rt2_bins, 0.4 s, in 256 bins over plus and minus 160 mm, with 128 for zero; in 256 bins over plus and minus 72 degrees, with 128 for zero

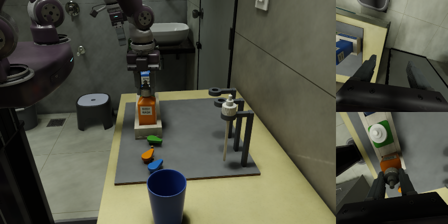R 402 -61 1086, 1 0 -100, 99 -13 1, 34. L 304 333 1158, 14 2 -99, -9 100 0, 73. Base. Camera 423 -841 1420, 5 88 -47, 100 -7 -2

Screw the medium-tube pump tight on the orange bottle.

0 128 128 130 128 129 124 185 128 128 128 128 128 128 57 128 128 128
